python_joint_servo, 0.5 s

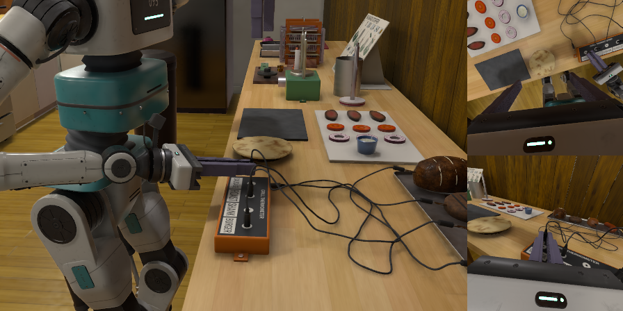R joints -33 41 -15 132 -165 5 8, 389 -127 71, 81 57 -17, 57 -82 0, 10. L joints 124 34 -91 106 -57 99 -106, 368 117 318, 0 0 -100, 0 -100 0, 128. Torso joints 384. Base. Camera 582 -978 438, -23 90 -36, 97 25 0
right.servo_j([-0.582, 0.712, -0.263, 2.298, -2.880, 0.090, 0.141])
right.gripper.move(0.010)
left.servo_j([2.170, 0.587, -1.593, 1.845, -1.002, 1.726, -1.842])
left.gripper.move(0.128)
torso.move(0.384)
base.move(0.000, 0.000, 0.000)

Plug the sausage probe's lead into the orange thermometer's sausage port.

right.servo_j([-0.570, 0.706, -0.286, 2.258, -2.880, 0.060, 0.128])
right.gripper.move(0.000)
